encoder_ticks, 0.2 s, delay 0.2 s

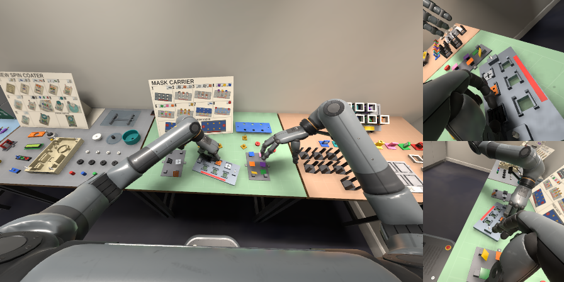R joints 12 51 -2 113 98 -101 -34, 426 -257 143, -36 5 -93, 20 98 -3, 96, tips 17 -13 122, 29 106 123, 6 107 125, -18 107 121. L joints 33 29 -41 96 74 -78 -54, 495 21 16, -3 1 -100, 21 98 0, 10, tips 17 -27 108, 25 -62 109, 6 -45 63, -14 -43 56. Torso joints 719. Base. Camera 127 1 617, 62 2 -78, 3 -100 0
2183,2629,2022,3331,3161,894,1657,96,17,-13,122,29,106,123,6,107,125,-18,107,121,2421,2380,1578,3136,2891,1161,1436,10,17,-27,108,25,-62,109,6,-45,63,-14,-43,56,719,0,0,2048

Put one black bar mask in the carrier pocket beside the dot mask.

2183,2629,2022,3331,3161,894,1657,96,17,-13,122,29,106,124,6,107,125,-18,107,121,2419,2377,1575,3130,2889,1166,1432,0,18,-31,106,24,-54,105,6,-45,63,-13,-43,56,719,0,0,2048
